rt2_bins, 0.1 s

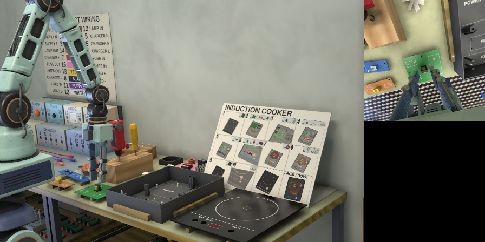R 312 -28 70, -12 0 -99, 0 -100 0, 36. Base. Camera -722 -1424 613, 71 67 -21, 68 -73 -7

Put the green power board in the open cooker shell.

0 128 128 123 128 128 128 189 128 128 128
